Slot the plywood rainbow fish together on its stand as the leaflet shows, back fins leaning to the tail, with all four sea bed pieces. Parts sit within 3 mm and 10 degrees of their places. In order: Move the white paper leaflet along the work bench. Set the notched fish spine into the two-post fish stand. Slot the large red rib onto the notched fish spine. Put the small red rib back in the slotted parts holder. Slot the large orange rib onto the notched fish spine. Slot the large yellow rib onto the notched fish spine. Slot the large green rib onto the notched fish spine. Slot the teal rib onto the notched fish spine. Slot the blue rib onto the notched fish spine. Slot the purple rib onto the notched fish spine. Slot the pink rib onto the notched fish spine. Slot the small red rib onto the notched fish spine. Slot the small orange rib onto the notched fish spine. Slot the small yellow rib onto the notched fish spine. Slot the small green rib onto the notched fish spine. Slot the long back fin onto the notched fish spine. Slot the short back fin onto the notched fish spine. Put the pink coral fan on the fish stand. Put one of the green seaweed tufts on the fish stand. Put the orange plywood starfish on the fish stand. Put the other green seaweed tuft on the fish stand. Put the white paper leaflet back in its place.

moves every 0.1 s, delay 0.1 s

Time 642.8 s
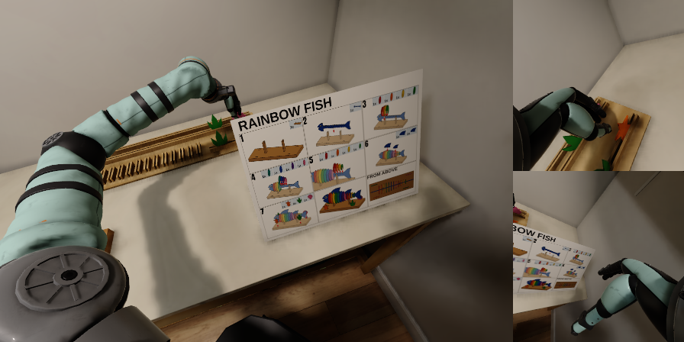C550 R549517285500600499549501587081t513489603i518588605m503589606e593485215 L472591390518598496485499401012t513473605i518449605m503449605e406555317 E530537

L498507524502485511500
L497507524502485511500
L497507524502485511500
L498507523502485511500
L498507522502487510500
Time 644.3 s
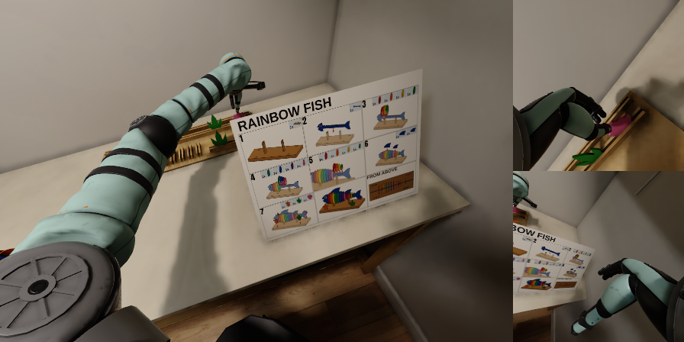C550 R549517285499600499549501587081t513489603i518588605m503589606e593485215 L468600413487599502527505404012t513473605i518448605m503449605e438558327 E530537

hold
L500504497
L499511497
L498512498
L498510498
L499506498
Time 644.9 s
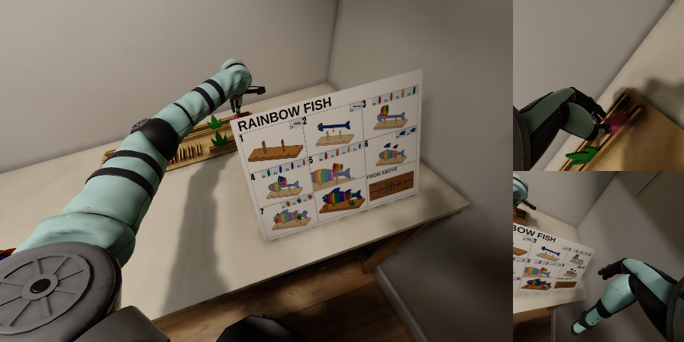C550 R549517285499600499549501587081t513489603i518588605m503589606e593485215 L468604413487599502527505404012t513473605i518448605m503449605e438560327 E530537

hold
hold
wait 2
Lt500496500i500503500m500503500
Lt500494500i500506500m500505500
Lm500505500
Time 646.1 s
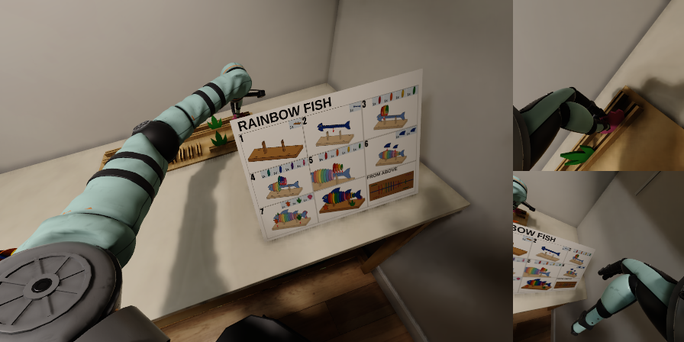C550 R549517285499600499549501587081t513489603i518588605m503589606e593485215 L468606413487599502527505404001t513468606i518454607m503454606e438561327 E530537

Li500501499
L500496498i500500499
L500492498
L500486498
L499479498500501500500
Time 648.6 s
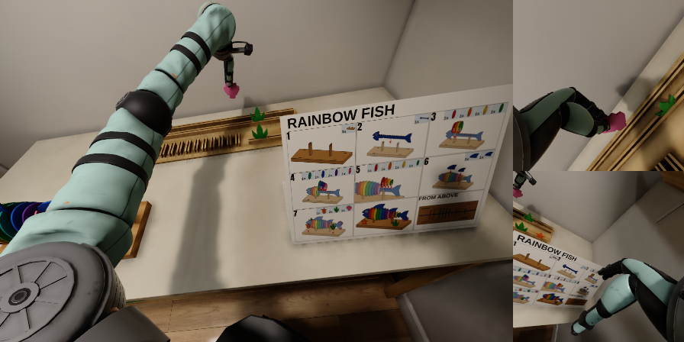C550 R549517285499600499549501587081t513489603i518588605m503589606e593485215 L467575413484599494503494400001t513469605i518456606m503454605e441546328 E530537

B503492577
B504492577
B504492576
B504493573
B504493568
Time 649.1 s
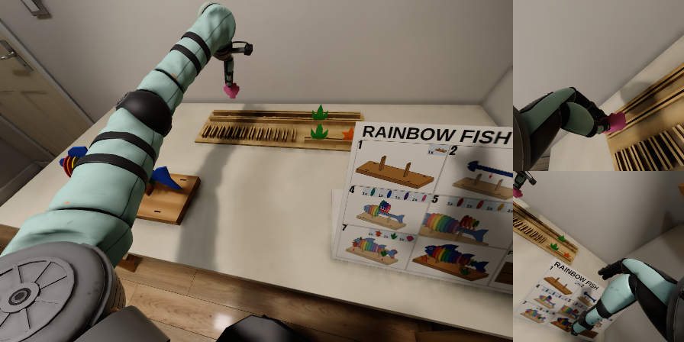C550 R549517285500600499549501587081t513489603i518588605m503589606e593485215 L467575413484599494503494400001t513469605i518456606m503454605e441546328 E530537

B503493562
R500498498501500500500 B502494555
B502495546
B502496536
B501498525
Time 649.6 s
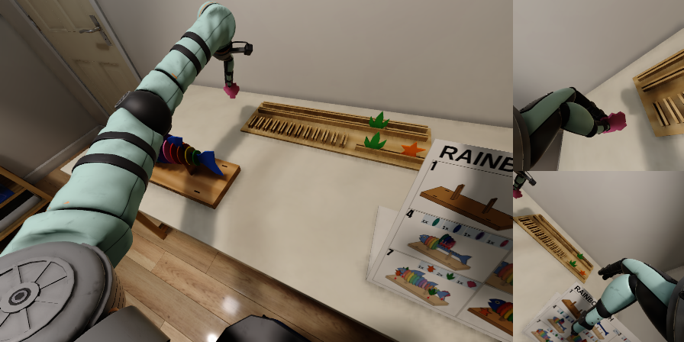C550 R549517285500600500549500587081t513489603i518588605m503589606e593485215 L467575413484599494503494400001t513469605i518456606m503454605e441546328 E530537

B501499515
R501499498 Lt502494498i500500499m501500500
hold
hold
hold
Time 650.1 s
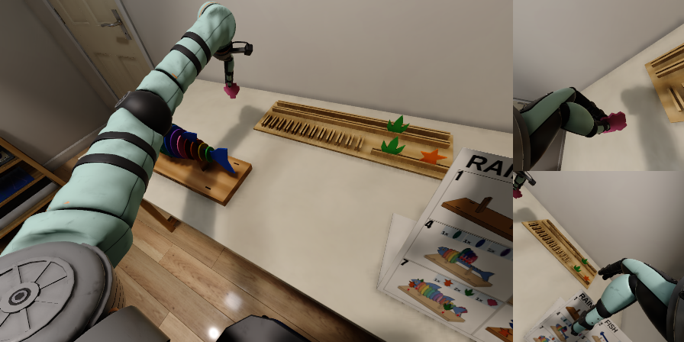C550 R549517285500600500549500587081t513489603i518588605m503589606e593485214 L467575413484599493503494400001t513468605i518456606m504453605e441546328 E530537

hold
hold
L501504487499501500500
L501510474498503500500
L501516463496507501500
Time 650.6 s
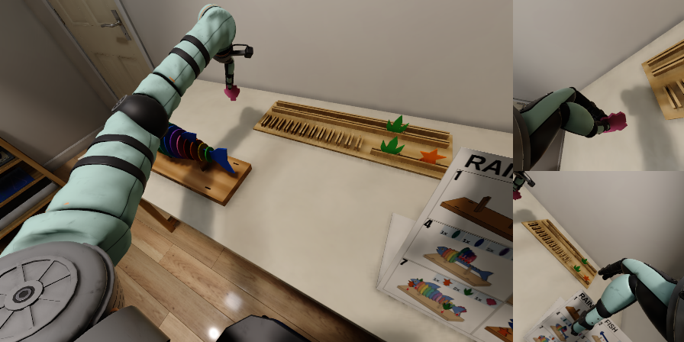C550 R549517285499600500549500587081t513489603i518588605m503589606e593485214 L468577410484598493502493400001t513468605i518456606m504453605e438548328 E530537

L501520456492511501500
L501522453490513501500
L502522452490514501500
L503522452490514501500
L503522452490513501500
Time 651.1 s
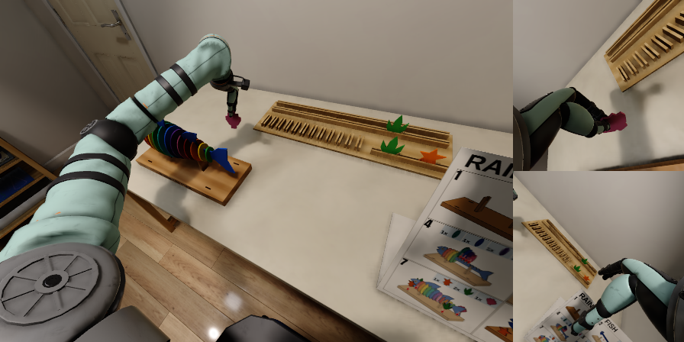C550 R549517285499600500549500587081t513489603i518588605m503589606e593485215 L468589386479596484481480404001t513469605i518456606m504453605e419555323 E530537

L503522453490513501500
L502521455491512501500
L501517464493508501500
L501511474
L501505485498501500500
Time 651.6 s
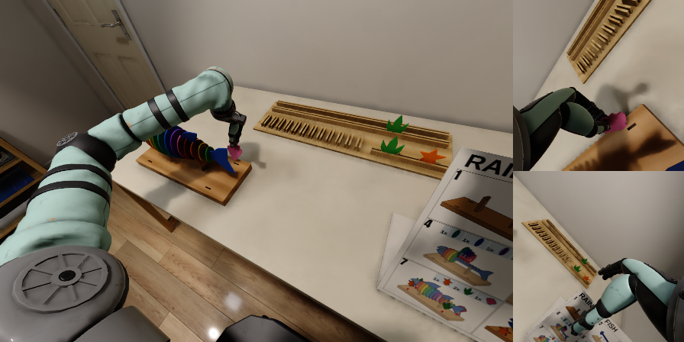C550 R549517285499600500549500587081t513489603i518588605m503589606e593485215 L469601364473593476463467413001t513469605i518456606m504453605e408557318 E530537

hold
hold
hold
hold
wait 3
L501499500
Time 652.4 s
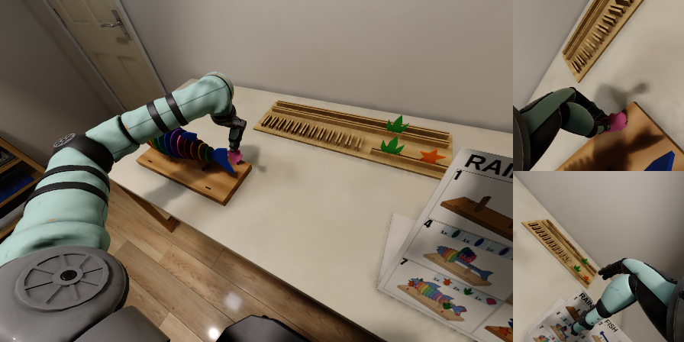C550 R549517285500600500549500587081t513489603i518588605m503589606e593485215 L469602362473593475463465414001t513468605i518456606m504453605e407557317 E530537

L503501501
L503501502501500500500
L502500502502500500500
L499498497507500497500
L497496493513500493500
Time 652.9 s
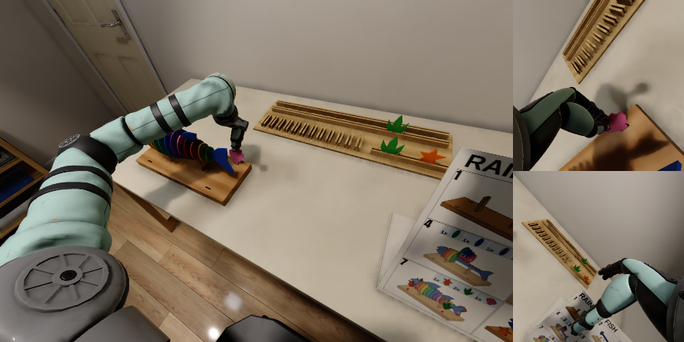C550 R549517285499600500549500587081t513489603i518588605m503589606e593485215 L470603363473594477463468413001t513469605i518456606m504453605e408558317 E530537

L496496492514500492500
L496497492512500492500
L497498493511500493500
L497499494510500494500
L496500492510500494500
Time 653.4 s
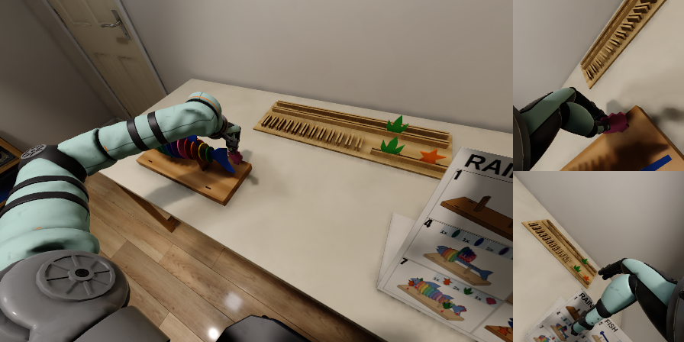C549 R549517285500600500549500587081t513489603i518588605m503589606e593485215 L469602361486599498460493409001t513469605i518456606m504453605e397557310 E530537

L496501491509500495500
L497500494505500497500
L499499497
hold
hold
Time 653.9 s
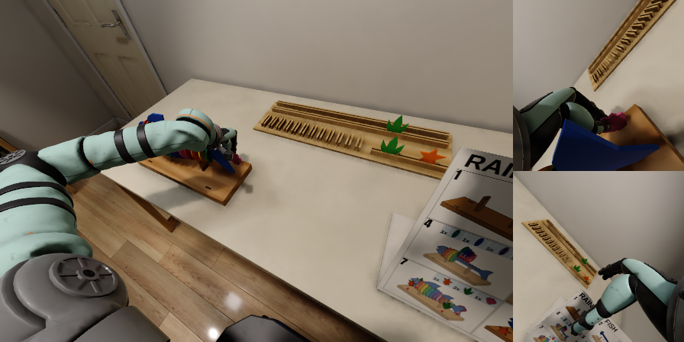C549 R549517285500600500549500587081t513489603i518588605m503589606e593485215 L467603358493599510460507409001t513469605i518456606m504453605e391555305 E530537

L500500499500501499500
L499501500499502498500
L498501500499502498500
L499500500499502499500
hold
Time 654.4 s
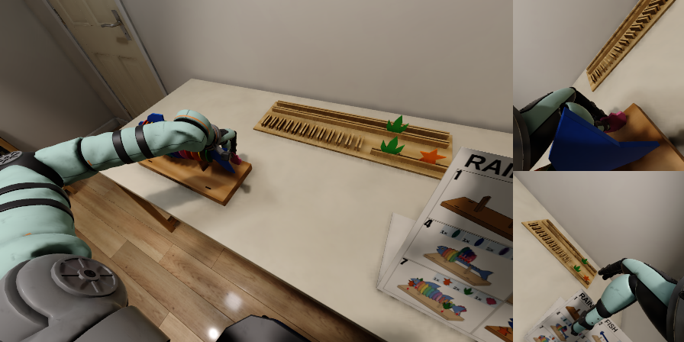C549 R549517285500600500549500587081t513489603i518588605m503589606e593485215 L467604359496600509458506409001t513469605i518456606m504453605e390554304 E530537

L500499499
Lt501495499i500501499m500501500
hold
hold
hold
hold
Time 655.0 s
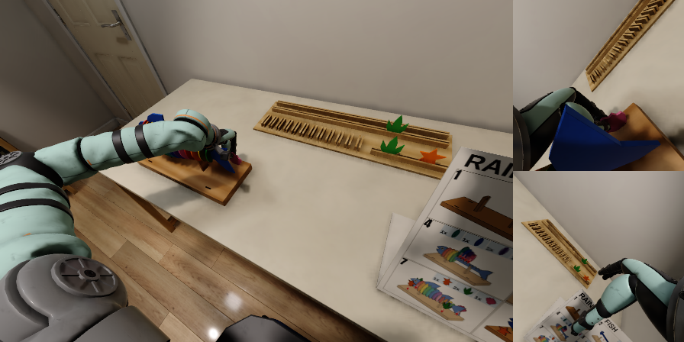C549 R549517285500600500549500587081t513489603i518588605m503589606e593485215 L467604359496600508457506410001t513469605i518457606m504454605e390554304 E530537

L500500498
hold
L500499499
hold
hold
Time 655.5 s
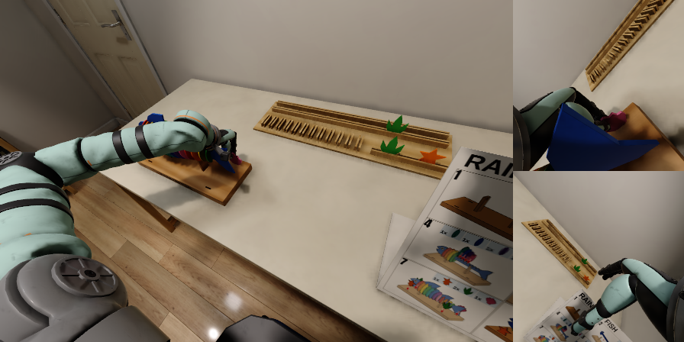C549 R549517285500600500549500587081t513489603i518588605m503589606e593485215 L467605359496600508457506410001t513469605i518457606m504454605e390554304 E530537

Lt501497499
Lt500499500i500499500
Lt500501500m500499500
Lt500502500i500498501m500498500
Lt500502500i500496501m500497500
Lt500502500i500495501m500496500
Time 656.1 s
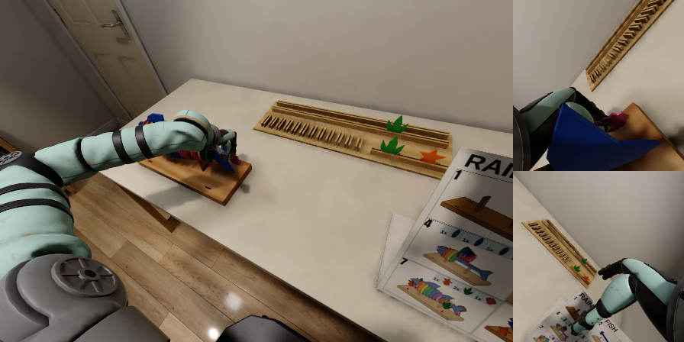C549 R549517285500600500549500587081t513489603i518588605m503589606e593485215 L467605359496600508457506410004t513471605i518457606m504453605e390554304 E530537

Lt500504499i500489500m500495500
Lt500502499i500491500m500498500
Lt500500499
Li500498499
Li500501499
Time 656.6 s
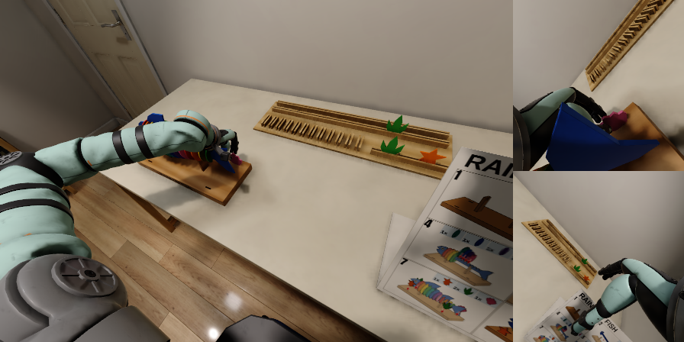C549 R549517285500600500549500587081t513489603i518588605m503589606e593485215 L467605359496600508457506410013t513474605i518448606m504449605e390554304 E530537

hold
L500497499
hold
L500492498
L501484497
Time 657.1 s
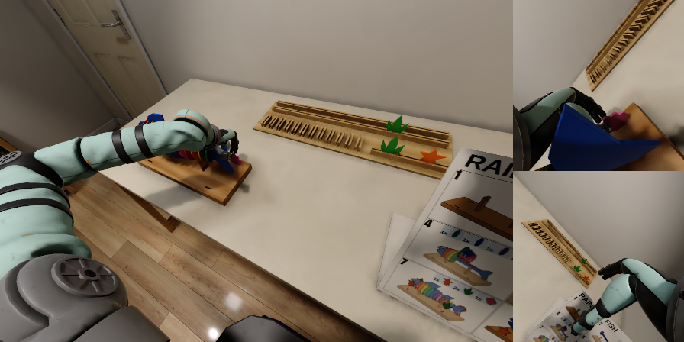C549 R549517285500600500549500587081t513489603i518588605m503589606e593485215 L467604359496600508457506410012t513473604i518449605m504449605e390554304 E530537

L501474497
L501463498
L504454498
L511451498500500499500
L523459499
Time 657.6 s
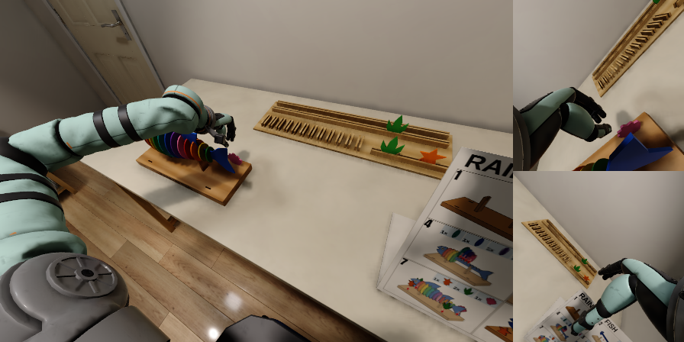C549 R549517285500600500549500587081t513489603i518588605m503589606e593485215 L468589358496600509457506410012t513473604i518449605m504449605e391545304 E530537

L539475500499501497500
L551487500498502496500
L554492499498502496500
L554493498498501496500
L554493498498501495500
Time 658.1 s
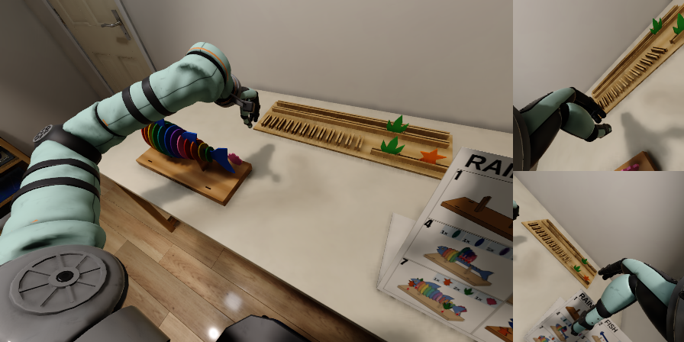C550 R549517285500600500549500587081t513489603i518588605m503589606e593485215 L490576358501600506456506410012t513473604i518449605m504449605e408552318 E530537

L554493498498502494500
L553494499498502495500
L553495499498501495500
L553495499498501494500
L553494499498502494500
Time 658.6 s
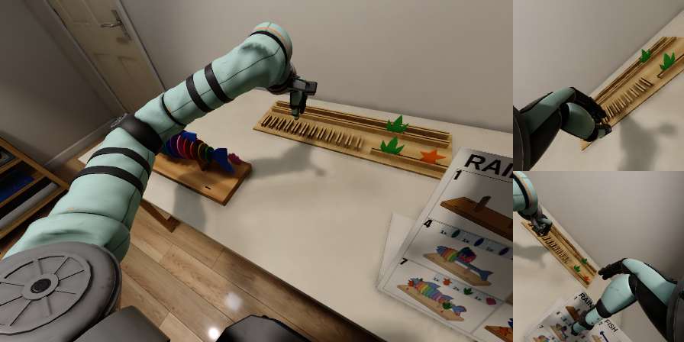C550 R549517285500600500549500587081t513489603i518588605m503589606e593485215 L520574358509600500454505411012t513473604i518449605m504449605e435556327 E530537

L553494500499502495500
L552495500499501495500
L552495500498501494500
L552497500498501494500
L552500500498501494500
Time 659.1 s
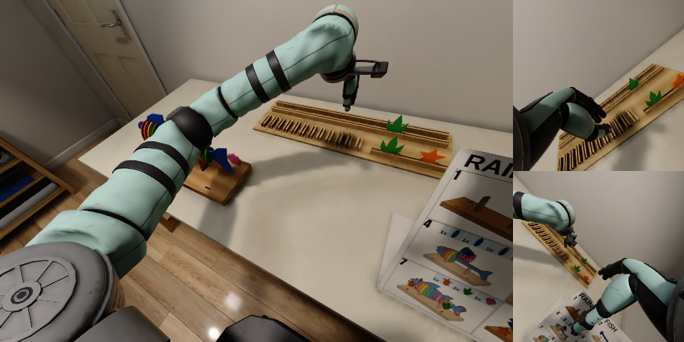C550 R549517285500600500549500587081t513489603i518588605m503589606e593485215 L546571358517598496452505412012t513473604i518449605m504449605e461555326 E530537

L549509499498501495500
L544523498499500496500
L534535498
L523544497501500498500
L514543497
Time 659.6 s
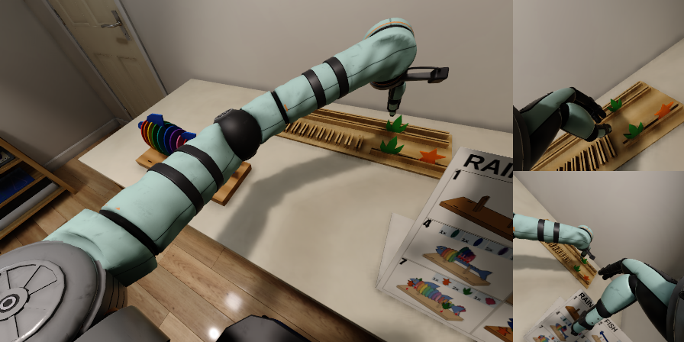C549 R549517285499600500549500587081t513489603i518588605m503589606e593485215 L575580356524597491451504413012t513473604i518449605m504449605e483556318 E530537

L507535498
L503521499
L500509499
hold
hold
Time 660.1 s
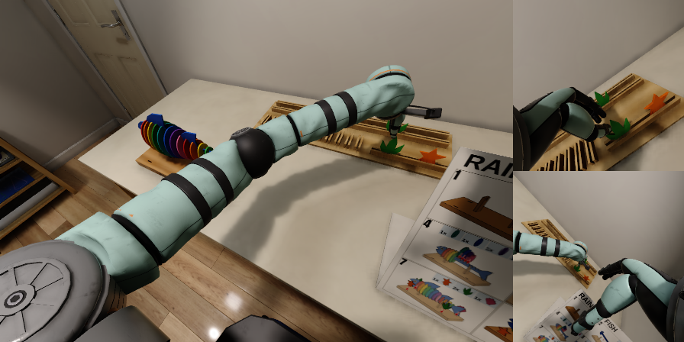C550 R549517285499600500549500587081t513489603i518588605m503589606e593485215 L581596355525597492451505413012t513473604i518449605m504449605e487563314 E530537

L498498500
L499502500
L501510499
L503516498
L503518498
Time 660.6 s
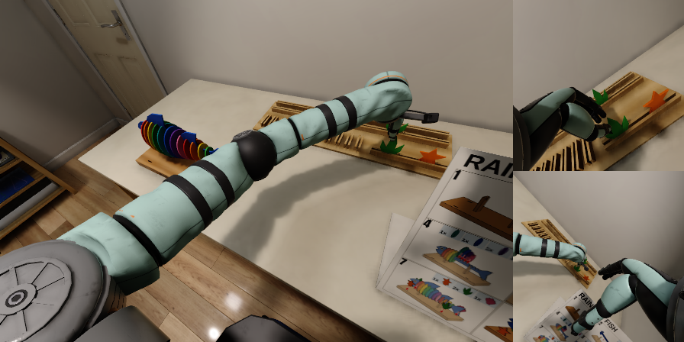C549 R549517285499600500549500587081t513489603i518588605m503589606e593485215 L581599356525597492451506413012t513473604i518449605m504449605e488564313 E530537

L503517498
L502514499
L501509498
L500503498
hold
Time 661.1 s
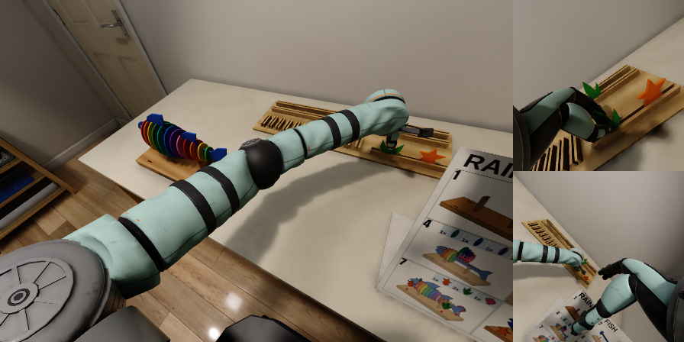C549 R549517285499600500549500587081t513489603i518588605m503589606e593485215 L583607355525597492451505413012t513473604i518449605m504449605e491566310 E530537

hold
hold
L498498499499500500500
Lt500498500i500502500m500503500
Lt500496500i500504500m500505500
hold
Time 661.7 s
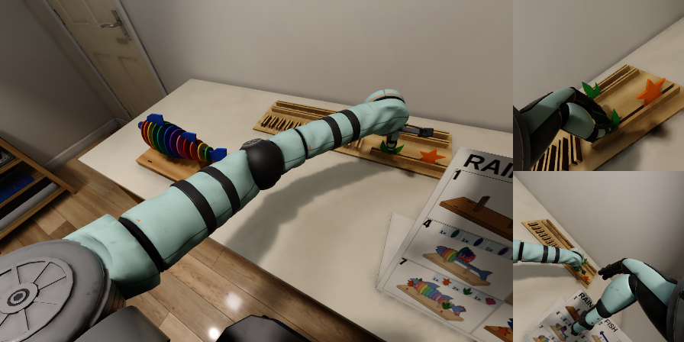C549 R549517285499600500549500587081t513489603i518588605m503589606e593485215 L583608355525597491451505413010t513472604i518450605m504450605e491566310 E530537

Lt500496500i500504500m500505500
Lt499496500i500504500m500505500
Lt499496500i500505500
Lt500499499i500503500m500501499
Lt501496498i500501499m500501498
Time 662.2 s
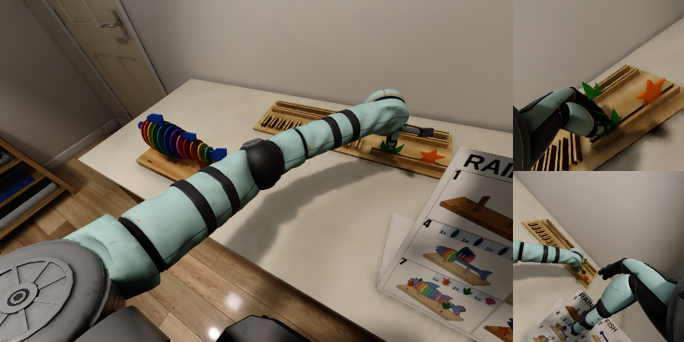C549 R549517285499600500549500587081t513489603i518588605m503589606e593485215 L583608355525597491451505413001t513469605i518455606m504456606e491566310 E530537

Lt501495498
Lt500493498i500502499m500503499
L498498498501500499500t500494499
hold
hold
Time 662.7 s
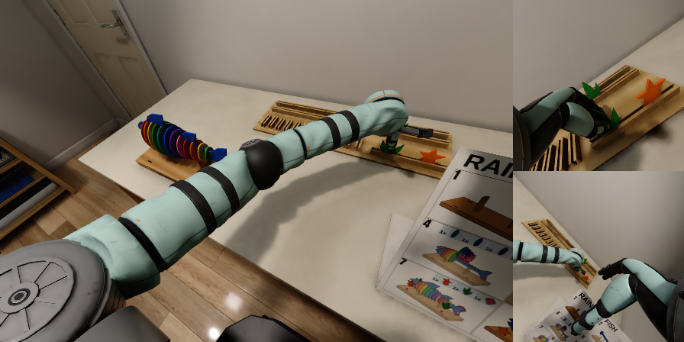C549 R549517285499600500549500587081t513489603i518588605m503589606e593485215 L583608355525596492451506413001t513468604i518455605m504455606e491567310 E530537

L499496499
L499492499
L498486499
L498480499
L498473498502504498500
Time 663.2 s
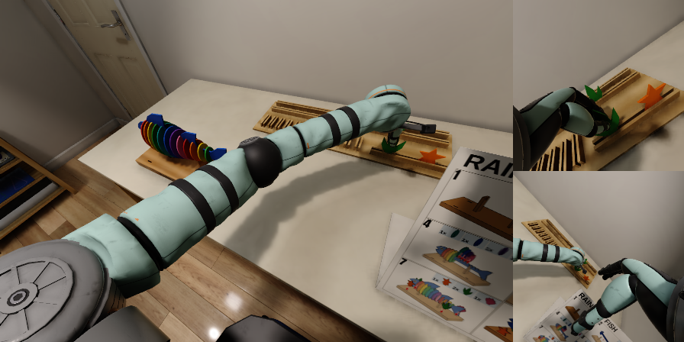C549 R549517285499600500549500587081t513489603i518588605m503589606e593485215 L583604355525596492451506413000t513468605i518455605m504455606e490566311 E530537

L498467498504507496500
L498470499504507496500
L498476499503505497500e494492506
L499486499e497493503
L499494499
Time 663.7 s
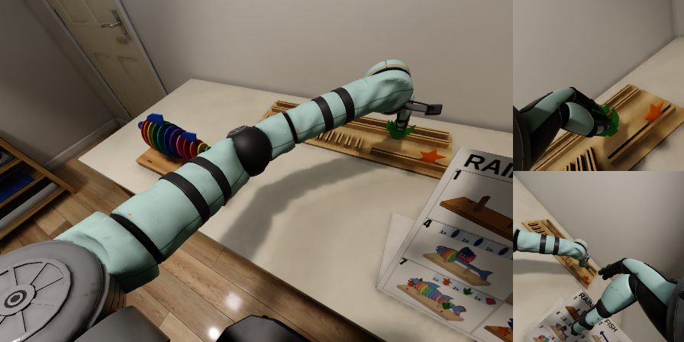C550 R549517285499600500549500587081t513489603i518588605m503589606e593485215 L583590355530595495443514419000t513468605i518455606m504456606e486562315 E530537

L499498499500500499500
hold
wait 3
L498498499
hold
L498498499
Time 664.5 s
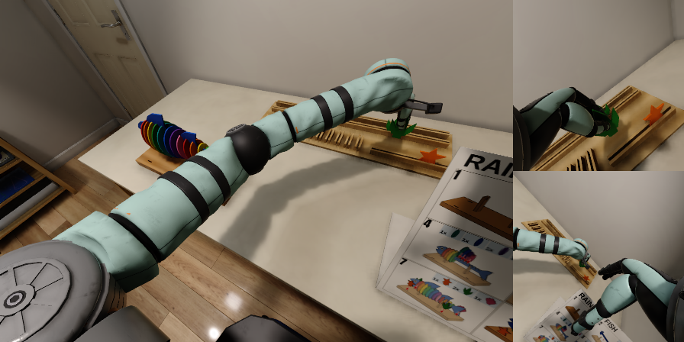C550 R549517285499600500549500587081t513489603i518588605m503589606e593485215 L583590355531595495443514419000t513468605i518455606m504456606e485562316 E530537

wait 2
B500500501
B497501508
B493502521
B488503535
B483504548
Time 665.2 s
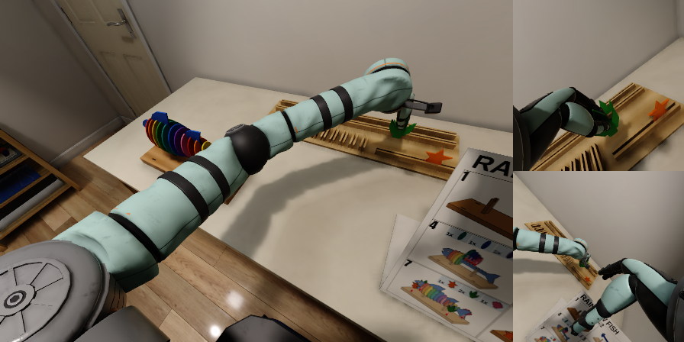C550 R549517285499600500549500587081t513489603i518588605m503589606e592485214 L583590355530595495443514419000t513468605i518455606m504456606e484562315 E530537

B480505559
L497497498 B477505566
B476505570
B476505571
B477505568
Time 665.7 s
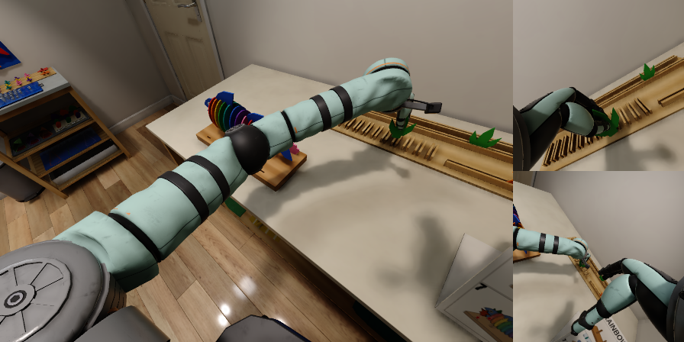C550 R549517284499600500549500587081t513489603i518588605m503589606e593485214 L583589355531595495443514419000t513468605i518455606m504456606e485562316 E530537

B478505562
B481505554
B486504542
B491502529
B495501514
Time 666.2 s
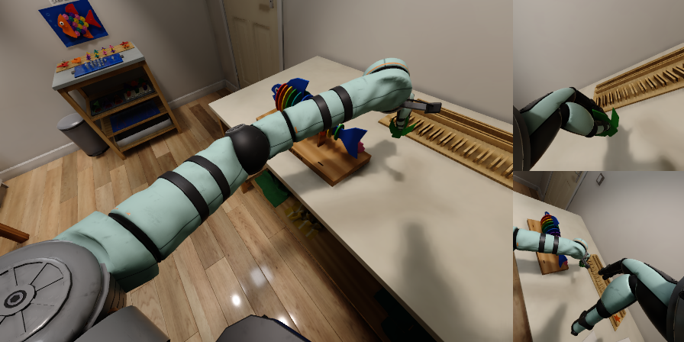C549 R549517285500600500549500587081t513489603i518588605m503589606e594485215 L583589355531595495443514419000t513468605i518455606m504456606e486562316 E530537

hold
hold
hold
hold
L495484498
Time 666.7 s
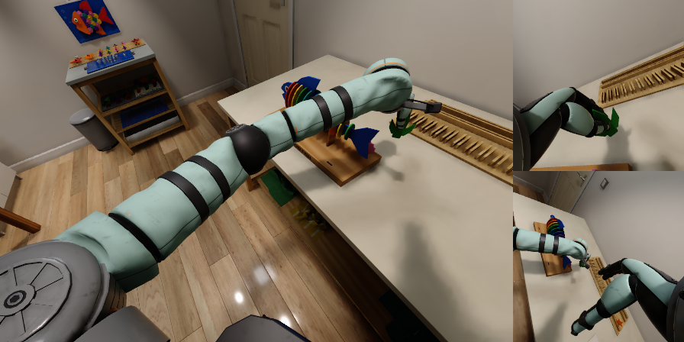C550 R549517285499600500549500587081t513489603i518588605m503589606e592485215 L583590355531595495443514419000t513468605i518455606m504456606e485562316 E530537

L492471497
L479467495502505498500
L465469493505509495500
L454473492507512493500
L450478491507514493500
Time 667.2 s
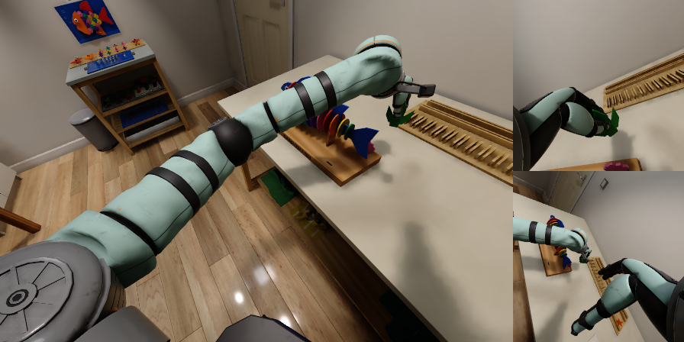C549 R549517285499600500549500587081t513489603i518588605m503589606e592485215 L576578354533594496440518422000t513468605i518455606m504456606e474561322 E530537

L449480490507516493500
L450482490508516493500
L453486490508515492500
L458493491507515492500
L463509493506513494500
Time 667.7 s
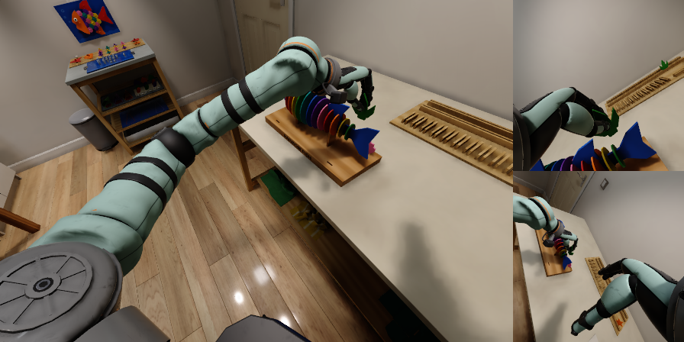C550 R549517285499600500549500587081t513489603i518588605m503589606e593485215 L548567349547588500425540447000t513468605i518455606m504456606e443566326 E530537

L470526495504509496500
L482540497502505498500t501495499i499504499m500502500
L493549498
L498553498
L500551499
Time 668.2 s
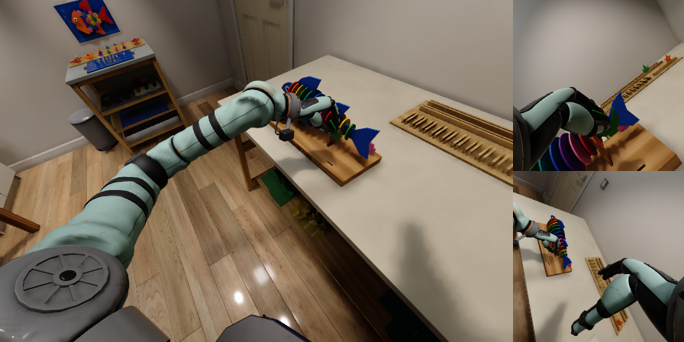C550 R549517285499600500549500587081t513489603i518588605m503589606e593485215 L536580347553585499422548461001t513468605i518455606m504456606e427578319 E530537

L500540499
L500527499
L500513498
hold
hold
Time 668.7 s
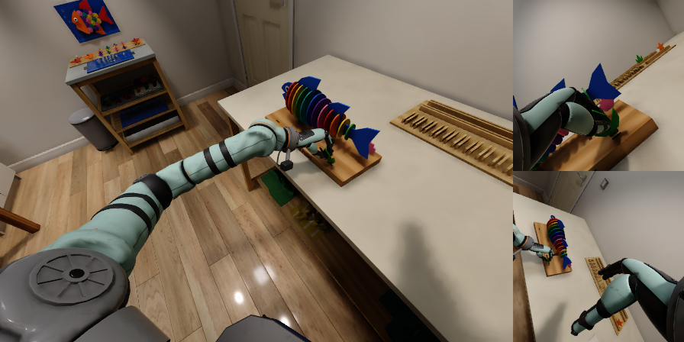C550 R549517285499600500549500587081t513489603i518588605m503589606e593485215 L536603347553585499421548461000t513468605i517455606m504456606e426587314 E530537

L500498499
L500499499
L501500499501499500500
L502501498502499500500
L500501497502500500500
L498500497501500501500
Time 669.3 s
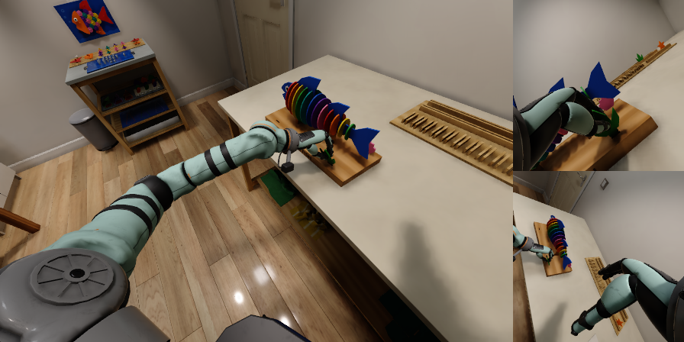C550 R549517285499600500549500587081t513489603i518588605m503589606e593485215 L536603347553585500422548461000t513468605i517455606m504456606e426588313 E530537

L501498500497500507500
L505497502493500512500
L506497502492500513500
L505497502493500513500
L504498502493500512500
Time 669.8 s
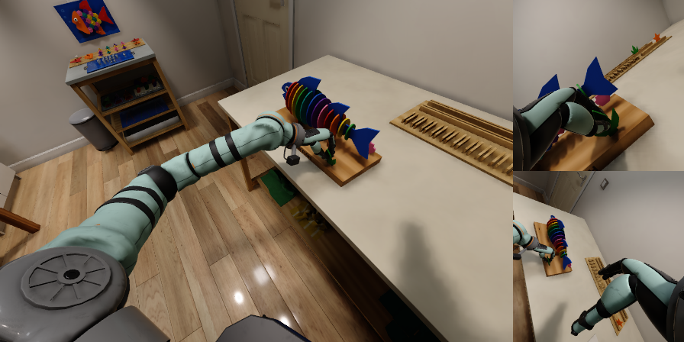C550 R549517285500600500549500587081t513489603i518588605m503589606e593485215 L537604347540591494416534458000t513468605i517455606m504456606e431583318 E530537

L505498502493500511500
L506500503494500510500
L507500503495500509500
L504499501
hold
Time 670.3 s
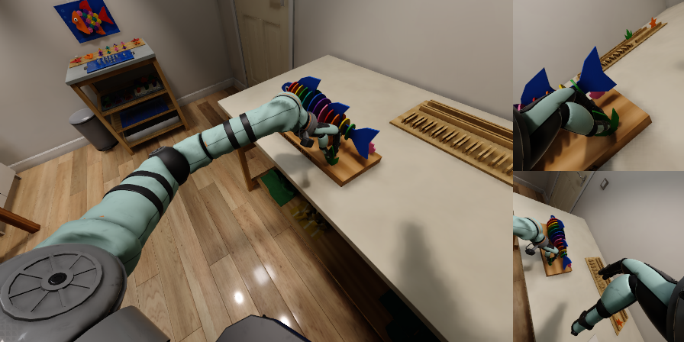C550 R549517285500600500549500587081t513489603i518588605m503589606e593485215 L539604349520596482411511456000t513469605i517455606m504456606e441575323 E530537

hold
hold
L500501499
L501502499t500494498i500503499m500502499
L500502499
